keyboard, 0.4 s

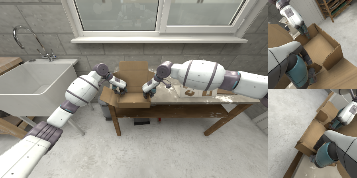R 131 533 489, 27 96 13, -96 26 4, 0, tips 23 61 149, 23 96 159, 9 56 79. L -104 550 533, 0 100 9, -100 0 1, 0, tips 25 -45 134, 28 -63 135, 9 -56 78. Base. Head 0 43. Camera 1360, 0 68 73, 100 0 0

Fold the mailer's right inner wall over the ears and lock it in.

R> d2 r1 q1 j5 thumb 0 9 -1 index 2 -25 -12
